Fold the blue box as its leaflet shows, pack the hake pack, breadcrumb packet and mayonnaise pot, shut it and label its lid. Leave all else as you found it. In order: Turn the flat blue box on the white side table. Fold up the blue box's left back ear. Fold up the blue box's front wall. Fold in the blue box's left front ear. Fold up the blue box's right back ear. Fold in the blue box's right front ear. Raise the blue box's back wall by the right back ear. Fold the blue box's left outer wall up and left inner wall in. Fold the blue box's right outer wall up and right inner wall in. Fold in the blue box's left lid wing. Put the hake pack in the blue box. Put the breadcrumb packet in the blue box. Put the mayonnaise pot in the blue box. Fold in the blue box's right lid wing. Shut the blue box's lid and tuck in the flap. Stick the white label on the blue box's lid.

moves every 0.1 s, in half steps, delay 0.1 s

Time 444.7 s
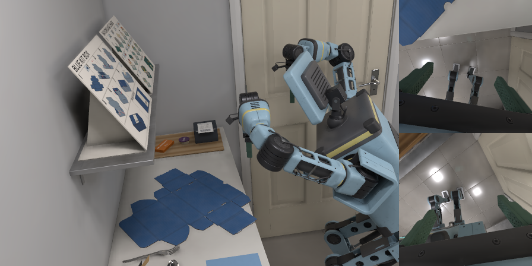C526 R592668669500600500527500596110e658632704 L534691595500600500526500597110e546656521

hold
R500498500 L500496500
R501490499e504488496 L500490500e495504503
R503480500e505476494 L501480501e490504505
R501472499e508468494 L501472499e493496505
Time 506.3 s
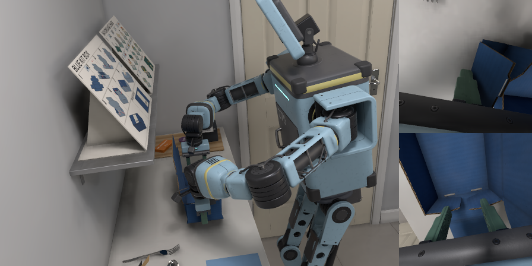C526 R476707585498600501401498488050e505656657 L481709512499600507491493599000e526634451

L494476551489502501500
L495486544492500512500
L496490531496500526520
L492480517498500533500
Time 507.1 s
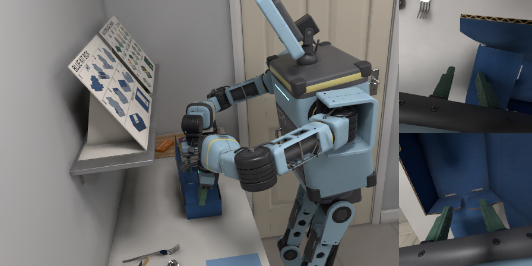C526 R477707585499600500401499488050e505657657 L479697523469595497491500600049e523628455

L485502532498500533510
L486516536497500530500
L486524536497500530500
L489528530500502518500
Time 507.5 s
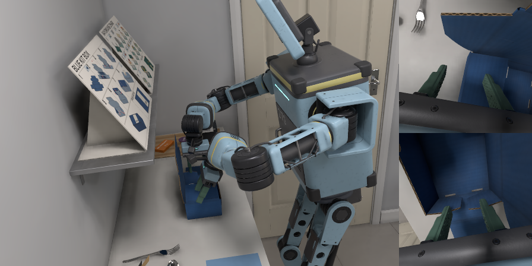C526 R477707585499600500401499488050e505657657 L477697529450586495491500600066e521631459

L490532520
L491536510500500500500
L491540508499500499494
L490540505e494516513
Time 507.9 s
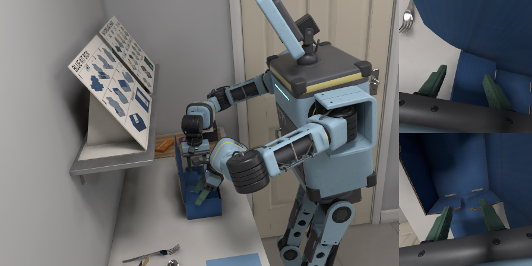C526 R477707585499600500401499488050e505657657 L474704534442582495491500600065e518637464

L492538500500500500488e496514510
L496532496
L498528490500500500484
L499524486
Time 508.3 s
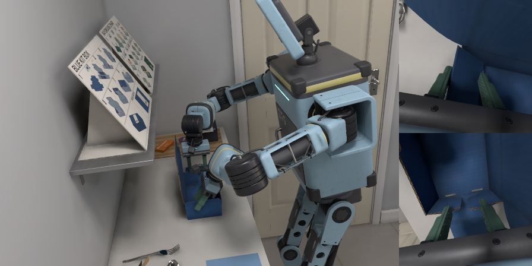C526 R477707585499600500401499488050e505657657 L473711534442582495492500600041e518640465

L501520484500500500490
L499514486499500499480
R506526503500500497500 L499514483499498499490
L499520489499500499492
